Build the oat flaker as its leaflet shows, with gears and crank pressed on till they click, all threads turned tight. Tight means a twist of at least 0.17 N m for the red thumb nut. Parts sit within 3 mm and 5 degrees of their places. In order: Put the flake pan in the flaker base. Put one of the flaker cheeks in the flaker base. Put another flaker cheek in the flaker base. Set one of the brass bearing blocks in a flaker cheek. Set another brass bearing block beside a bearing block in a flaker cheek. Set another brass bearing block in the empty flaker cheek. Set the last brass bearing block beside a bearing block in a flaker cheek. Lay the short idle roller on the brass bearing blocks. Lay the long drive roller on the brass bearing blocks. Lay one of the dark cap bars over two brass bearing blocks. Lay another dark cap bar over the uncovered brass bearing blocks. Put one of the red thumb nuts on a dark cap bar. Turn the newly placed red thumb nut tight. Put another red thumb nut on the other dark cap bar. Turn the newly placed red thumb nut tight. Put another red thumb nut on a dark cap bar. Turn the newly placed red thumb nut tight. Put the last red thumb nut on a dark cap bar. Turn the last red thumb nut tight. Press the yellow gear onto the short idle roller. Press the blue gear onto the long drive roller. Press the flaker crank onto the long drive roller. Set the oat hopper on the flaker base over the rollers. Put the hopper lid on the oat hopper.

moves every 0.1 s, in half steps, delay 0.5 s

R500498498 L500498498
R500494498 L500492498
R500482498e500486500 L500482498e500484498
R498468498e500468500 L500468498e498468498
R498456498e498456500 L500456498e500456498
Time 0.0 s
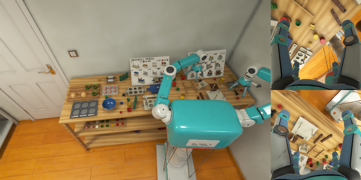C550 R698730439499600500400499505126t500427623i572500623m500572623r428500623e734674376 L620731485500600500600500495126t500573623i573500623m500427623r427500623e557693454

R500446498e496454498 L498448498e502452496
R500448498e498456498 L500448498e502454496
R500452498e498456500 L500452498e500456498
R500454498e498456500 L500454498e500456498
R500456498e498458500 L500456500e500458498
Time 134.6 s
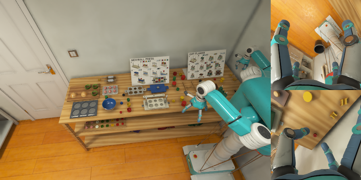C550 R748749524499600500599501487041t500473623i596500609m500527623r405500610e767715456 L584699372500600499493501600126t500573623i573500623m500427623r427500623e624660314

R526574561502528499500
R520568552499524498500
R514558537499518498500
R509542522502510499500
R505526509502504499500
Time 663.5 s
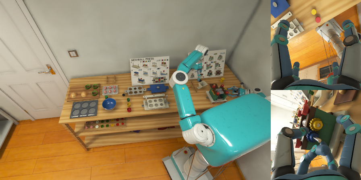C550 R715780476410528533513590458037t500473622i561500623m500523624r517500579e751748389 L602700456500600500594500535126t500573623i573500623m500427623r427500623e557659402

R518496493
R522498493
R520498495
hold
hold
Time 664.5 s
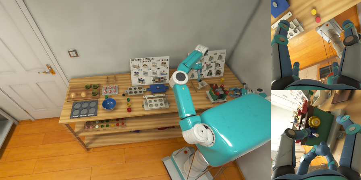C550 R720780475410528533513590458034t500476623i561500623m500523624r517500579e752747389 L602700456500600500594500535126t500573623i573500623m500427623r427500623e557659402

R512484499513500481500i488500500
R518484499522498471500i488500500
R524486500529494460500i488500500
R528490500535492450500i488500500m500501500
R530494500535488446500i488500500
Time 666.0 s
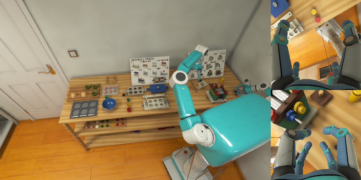C550 R734777475448574543584552512028t500479622i527500622m500520622r480500622e766733380 L602700456500600500594500535126t500573623i573500623m500427623r427500623e557659402

R524512500501472450500
R518518501498478462500e504480524
R512520499498484474500
R508518499499492486500
R502516498
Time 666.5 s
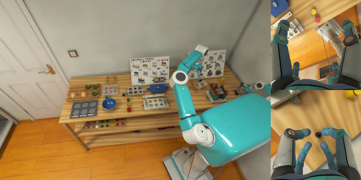C550 R742779476482589543591498541034t500476623i524500623m500524623r476500623e771722384 L602700456500600500594500535126t500573623i573500623m500427623r427500623e557659402

R500508498
hold
hold
R500506506500500500500
R501518514
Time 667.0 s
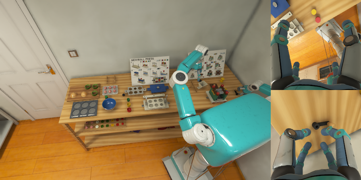C550 R747784476504591541577471557034t500476623i524500623m500524623r476500623e772718389 L602700456500600500594500535126t500573623i573500623m500427623r427500623e557659402

R501530518
R501540520
R501540520
R501536516
R503526510
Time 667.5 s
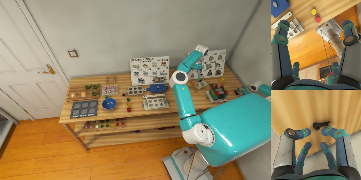C550 R747786477504591541577471557034t500476623i524500623m500524623r476500623e771720390 L602700456500600500594500535126t500573623i573500623m500427623r427500623e557659402

R502514506
R500504502
hold
hold
Rt500504500i495500500m500496500r504500500
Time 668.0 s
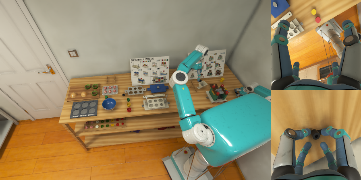C550 R747796482504591541577471557034t500476623i524500623m500524623r476500623e766727394 L602700456500600500594500535126t500573623i573500623m500427623r427500623e557659402

hold
Rt500504500i495500500m500495500r505500500
Rt500504500i495500500m500495500r505500500
Rt500504500i495500500m500495500r505500500
Rt500504500i495500500m500495500r505500500
Rt500504500i495500500m500495500r505500500
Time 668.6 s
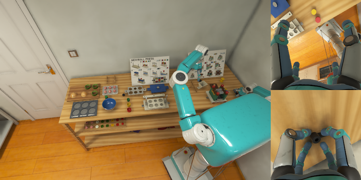C550 R748799483504591541577471557031t500478623i522500623m500523623r477500623e765728395 L602700456500600500594500535126t500573623i573500623m500427623r427500623e557659402

Rt500504500i494500500m500495500r505500500
Rt500504498i491500496m500492496r508500496
Rt500516490i474500483m500475483r524500484
Rt500526481i463500467m500463468r536500469
Rt500528478i461500462m500461464r539500464
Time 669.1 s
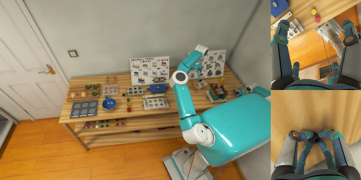C550 R748799483504591541577471557019t500484623i516500624m500517623r484500623e765728395 L602700456500600500594500535126t500573623i573500623m500427623r427500623e557659402

Ri462500464m500463466r538500465
hold
hold
R500486498t500526480
R500474498498498500500
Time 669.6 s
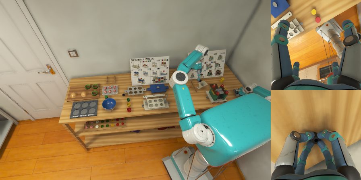C550 R748799483504591541577471557013t500487622i513500622m500513622r487500622e765728395 L602700456500600500594500535126t500573623i573500623m500427623r427500623e557659402

R500452500492500501500
R500430502486500501500
R500412504476500502500
R500400504466500504500
R500398502460500505500
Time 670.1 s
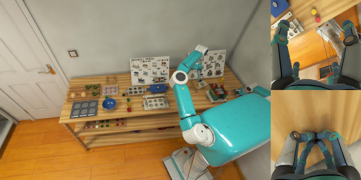C550 R748797483504591540577471557013t500487621i513500622m500513622r487500622e766728395 L602700456500600500594500535126t500573623i573500623m500427623r427500623e557659402

R498408502462500504500
R498430502470500502500
R500454500480500501500
R500476498490502501500
hold
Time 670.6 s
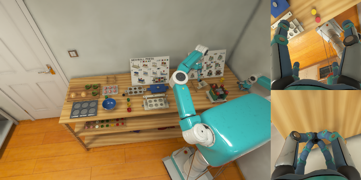C550 R748776483502598520577486562013t500487621i513500622m500513622r487500622e769716402 L602700456500600500594500535126t500573623i573500623m500427623r427500623e557659402

R502498498500500500500
hold
hold
R498498498 B500499501
B499499510
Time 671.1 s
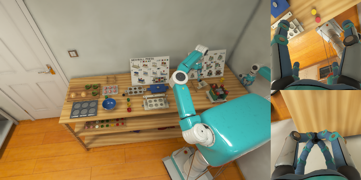C550 R747763483500600500577500563013t500487621i513500622m500513622r487500622e766708413 L602700456500600500594500535126t500573623i573500623m500427623r427500623e557659402

R500498498 B498499527
R500496500 L498496496 B497499545
R498496500 B496501555
R496498502 L496500500 B495502559
B496504558
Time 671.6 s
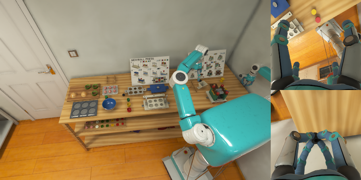C550 R747763483500600500577500564013t500487621i513500622m500513622r487500622e766708413 L602700456500600500594500535126t500573623i573500623m500427623r427500623e557659402

B497506547
B498507532
R502498498
R505498497 L504496501
hold
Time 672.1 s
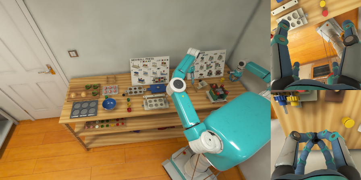C550 R723763500500600500564500576013t500487621i513500622m500513622r487500622e755708432 L584700447500600500586500552126t500573623i573500623m500427623r427500623e551659387

hold
hold
hold
hold
hold
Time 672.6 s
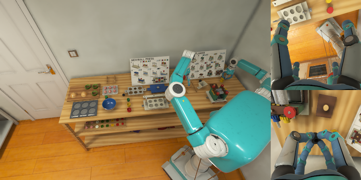C550 R712763506500600500558500581013t500487621i513500622m500513622r487500622e748708443 L578700443500600500582500558126t500573623i573500623m500427623r427500623e548660379

hold
R500488498 B500500500
R500480498
R503472493499506506500
R506472489498516512500
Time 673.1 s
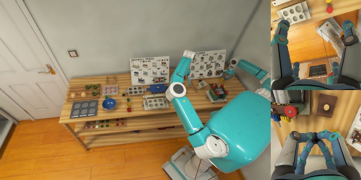C550 R712763505500600500558500581013t500487621i513500622m500513622r487500622e748708442 L578700443500600500582500558126t500573623i573500623m500427623r427500623e549659378

R510482482494528521500
R514496472492536531500
R519506463487544536500m499463467
R522514459482550539500
R520518461478552541500
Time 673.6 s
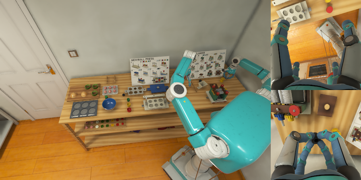C550 R713759504497600499561502579013t500487621i513500622m500513622r487500622e749707442 L579700442500600500582500558126t500573623i573500623m500427623r427500623e549659378

R520520461474550542500
R520520459470546541500
R518518459466544540500
R518518459464542540500
R518520459460540539500
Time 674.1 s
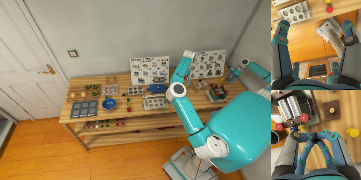C550 R716760496465594495581533548013t500487621i513500622m500513622r487500622e756711431 L578700442500600500582500558126t500573623i573500623m500427623r427500623e549659378

R518520461456536538500
R518520461452530537500
R516520458450526537500
R516520460450524537500
R512522468453520534500
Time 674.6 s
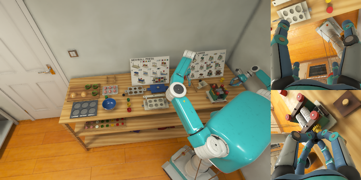C550 R720765485429570492571571496013t500487621i513500622m500513622r487500622e759722418 L578700442500600500582500558126t500573623i573500623m500427623r427500623e549659378

R509526477460514527500
R504528489474508519500
R500528498484504511500
R497522504493502505500
R497514504
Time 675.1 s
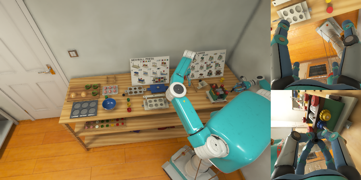C550 R724770475407535490535577446013t500487621i513500622m500513622r487500622e756732412 L578700442500600500582500558126t500573623i573500623m500427623r427500623e549659378

R500506502
hold
hold
R500498500i462500464m499463468r538500465
hold
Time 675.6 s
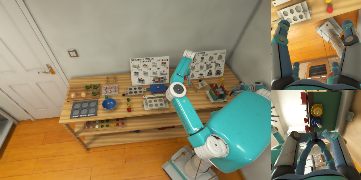C550 R725777474403521490521569431013t500487621i513500622m500513622r487500622e750737417 L578700442500600500582500558126t500573623i573500623m500427623r427500623e549659378

R498504508
R497508514500498500500
R497508518
R495506517500498500500
R494504509
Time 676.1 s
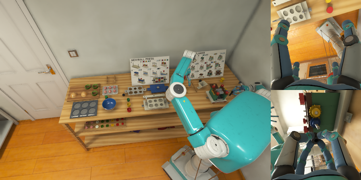C550 R725778474403521490522569431013t500487621i513500622m500513622r487500622e749737419 L578700442500600500582500558126t500573623i573500623m500427623r427500623e549659378

R495500503
R494500499
R492498498
R490498498
R488498498
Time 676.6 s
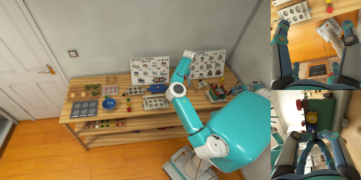C550 R724780478403521489523569431013t500487621i513500622m500513622r487500622e745736426 L578700442500600500582500558126t500573623i573500623m500427623r427500623e549659378

R491498496
R494496497
hold
R498498500
hold
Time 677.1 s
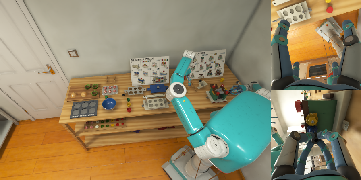C550 R721781478403521489523569431013t500487621i513500622m500513622r487500622e744737426 L578700442500600500582500558126t500573623i573500623m500427623r427500623e549659378

hold
R494498497m499463468r538500464
R489498496500502500500m499463468
R485498495m499463468
R483498495500502500500m499463468
R482500497m499463468
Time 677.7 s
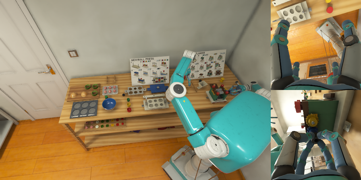C550 R720781478403521489523569431013t500487621i513500622m500513622r487500622e745738424 L578700442500600500582500558126t500573623i573500623m500427623r427500623e549659378

R478500496m499463468
R474500497m499463469
R472500497i462500465m500463466r538500465
R470500496
hold
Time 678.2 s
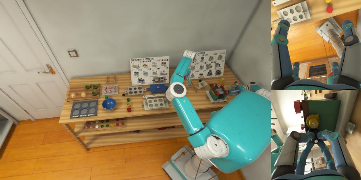C550 R717781477403521490522569431013t500487621i513500622m500513622r487500622e746739420 L578700442500600500582500558126t500573623i573500623m500427623r427500623e549659378

hold
R468500496
R464502495
hold
hold
